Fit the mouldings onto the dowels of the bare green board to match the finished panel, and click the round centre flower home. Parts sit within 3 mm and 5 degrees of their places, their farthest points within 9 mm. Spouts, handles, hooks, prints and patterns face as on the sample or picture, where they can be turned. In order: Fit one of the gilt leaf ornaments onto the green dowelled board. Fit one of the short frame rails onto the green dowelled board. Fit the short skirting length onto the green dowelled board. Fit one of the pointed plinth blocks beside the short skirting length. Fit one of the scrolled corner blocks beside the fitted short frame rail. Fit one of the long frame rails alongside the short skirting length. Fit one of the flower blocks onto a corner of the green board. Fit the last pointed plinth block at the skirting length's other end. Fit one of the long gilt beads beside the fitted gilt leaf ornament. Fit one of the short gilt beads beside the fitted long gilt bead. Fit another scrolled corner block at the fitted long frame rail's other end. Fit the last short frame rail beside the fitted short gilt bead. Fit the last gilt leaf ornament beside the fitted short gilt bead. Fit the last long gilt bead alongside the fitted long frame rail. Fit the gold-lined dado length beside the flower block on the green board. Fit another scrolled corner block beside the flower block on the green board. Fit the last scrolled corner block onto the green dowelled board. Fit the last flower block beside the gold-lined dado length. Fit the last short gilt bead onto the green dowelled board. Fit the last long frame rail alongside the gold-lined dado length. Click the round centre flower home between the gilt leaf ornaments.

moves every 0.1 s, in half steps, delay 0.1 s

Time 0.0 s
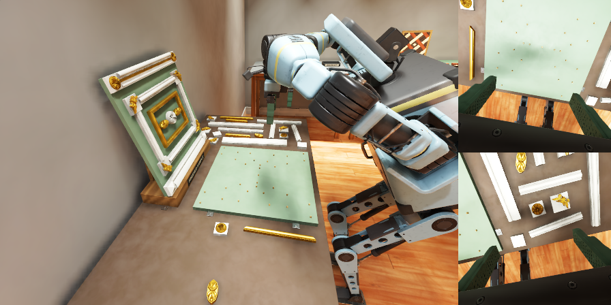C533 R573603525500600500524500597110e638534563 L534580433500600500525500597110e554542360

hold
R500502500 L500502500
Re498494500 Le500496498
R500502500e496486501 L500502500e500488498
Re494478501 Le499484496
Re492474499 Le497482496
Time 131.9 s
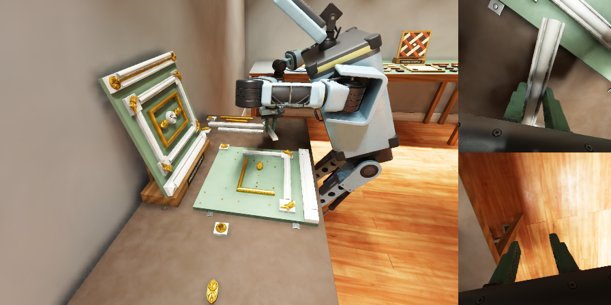C533 R577635624499600499517501599044e650561643 L548636507501600501401501483025e515562442

L464496382498464500500e524492362
L464498380498462498500e539498356
L464496382500462500500e554496362
L466502379500462500500e570502360
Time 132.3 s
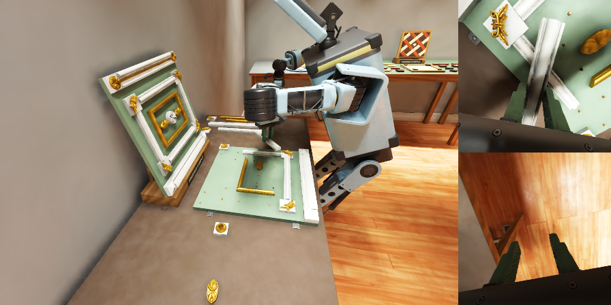C533 R577634624499600500517501599044e650560643 L540635481501600501410501456025e520561411

L466502381498462500500e582508370
L464500382498462500500e593508383
L464504380498464500500e603516393
L462504380498464500500e607518407
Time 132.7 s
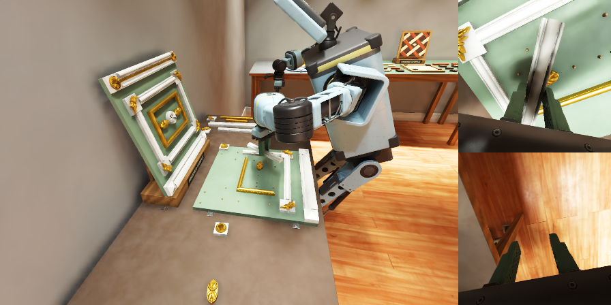C533 R577635624499600499517501599044e650560643 L532635455501600501426501433025e538562383

L464506380498462500500e607518423
L464506380500462500500
L464506382500462500500
L466508381498462500500
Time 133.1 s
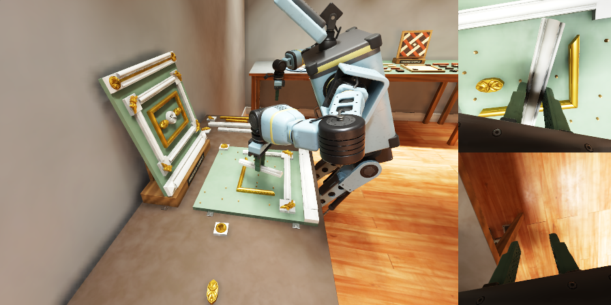C533 R577635624499600499517501599044e650560643 L524636429500600502448502415025e562566365

L467512389498466500500
L471516401498470500500
L476520423500474500500
L483524446500482502500
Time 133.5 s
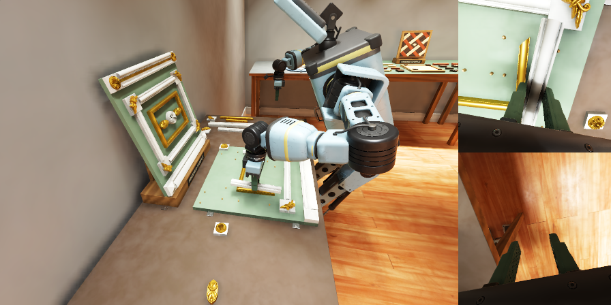C533 R577635624499600499517501599044e650560643 L518639408500600501468501405025e577569360

L490526467498490502500
L496528486498496500500
L500522498
hold
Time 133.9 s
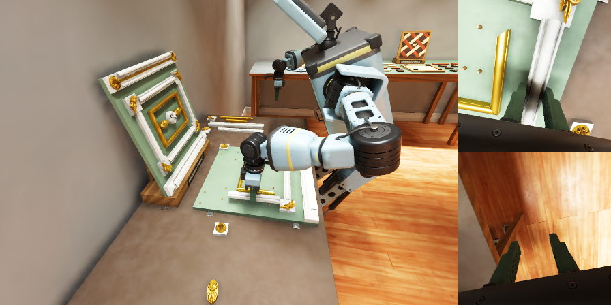C533 R577635624499600500517501599044e650560643 L516645400500600501477501403025e579570359

hold
hold
L498502500502500500500
L496506501
L496510503502500500500
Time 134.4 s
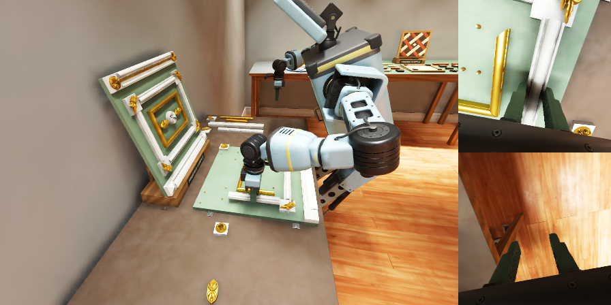C533 R577635624499600500517501599044e650560643 L515646400500600501477501403025e578570359

L498512502
L502512500
L502508500
L504506499
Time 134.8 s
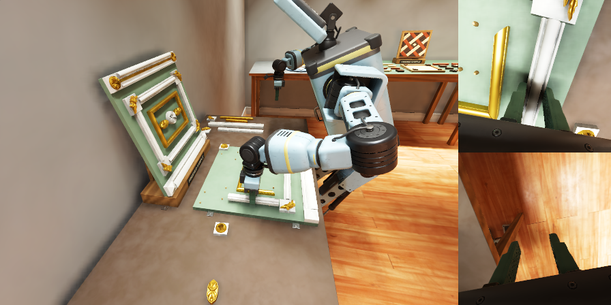C533 R577635624499600500517501599044e650560643 L515648401500600502477502403025e577570360

L504506499
L502508500
L500510500
L500510500
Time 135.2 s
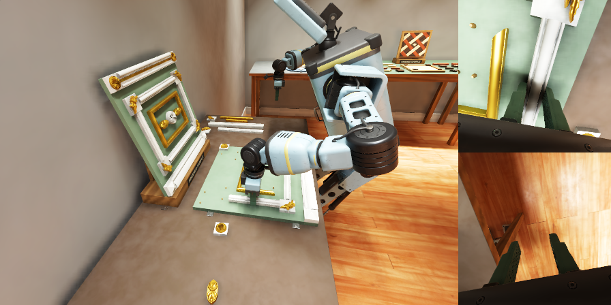C533 R577635624499600500517501599044e650560643 L516650401500600502477502403025e577570360

L500512500
L500516500
L500514500
L500514500
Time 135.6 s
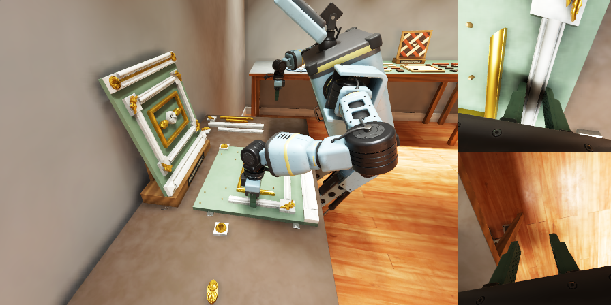C533 R577635624499600500517501599044e650560643 L516651400500600502478502403026e577570360

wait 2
L500508500
L500502498500500500519
hold
L500500500
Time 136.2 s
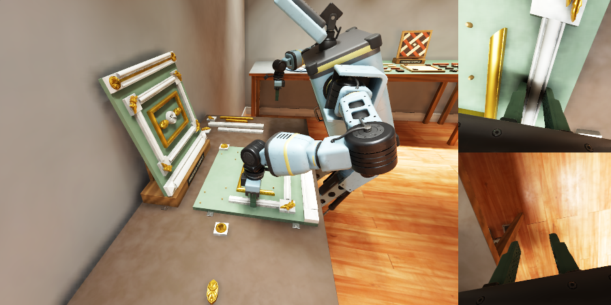C533 R577635624499600499517501599044e650561643 L516651400500600501478501403030e577570360

hold
hold
L500490500
L500478500
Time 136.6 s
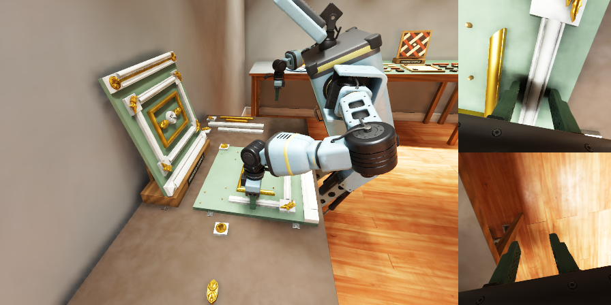C533 R577635624499600500517501599044e650560643 L516651400500600501478501403044e577570360

L500466500
L500458500500502500503
L498454498500510500500
L495458495500520500500e510504501
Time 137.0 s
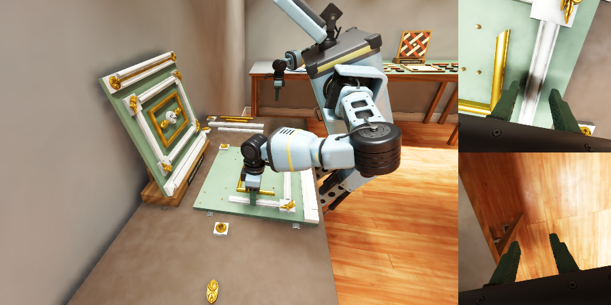C533 R577635624499600500517501599044e650560643 L516644400499600502477501403047e579570359

L491476493500534500500e502504502
L489492489500548500500e496502501
L484498488500560500500e492498501
L484498486500568500500
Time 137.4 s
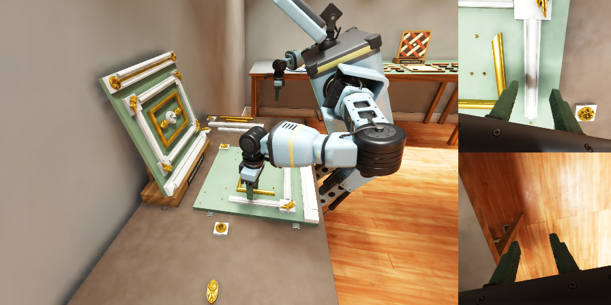C533 R577634624499600500517501599044e650561643 L514638399499600502454501411047e580570359

L482498486500572500500
L482500484498574500500
L482502484498574500500
L484502486500572500500
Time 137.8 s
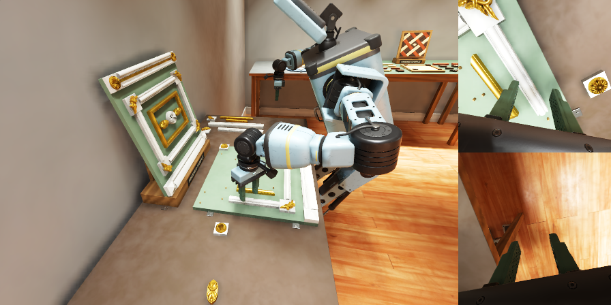C533 R577635624499600500517501599044e650561643 L510638396500600501415501447047e578569359

L486502488500564500500
L486500488500554500500
L489500491500540500500
L493500495500528500500
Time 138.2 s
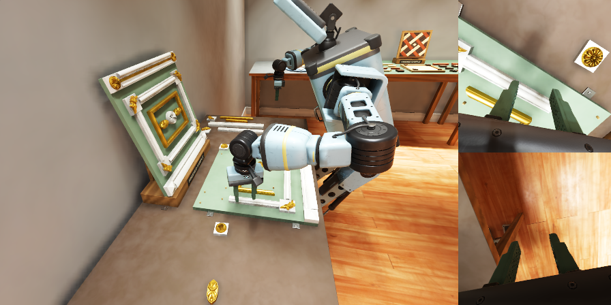C533 R577635624499600500517501599044e650561643 L507638393500600501400500492047e576569360

L498500498500516500500
hold
hold
hold
